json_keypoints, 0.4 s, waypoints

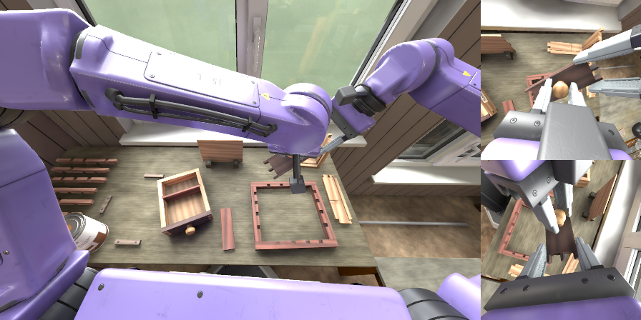R 429 -171 276, -2 47 -88, 80 54 27, 57. L 401 -116 263, 45 -25 -85, -24 -96 16, 35. Base. Head 3 53. Camera 125 4 583, 61 3 -79, 6 -100 0
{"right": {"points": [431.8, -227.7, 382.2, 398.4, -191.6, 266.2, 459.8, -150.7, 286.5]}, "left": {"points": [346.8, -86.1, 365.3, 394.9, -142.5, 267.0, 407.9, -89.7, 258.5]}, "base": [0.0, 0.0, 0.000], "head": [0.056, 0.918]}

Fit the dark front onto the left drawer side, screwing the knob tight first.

{"right": {"points": [431.4, -227.9, 382.6, 402.1, -189.0, 268.1, 455.4, -153.4, 285.8]}, "left": {"points": [346.5, -86.2, 365.2, 417.9, -133.4, 276.7, 384.3, -100.0, 248.8]}}
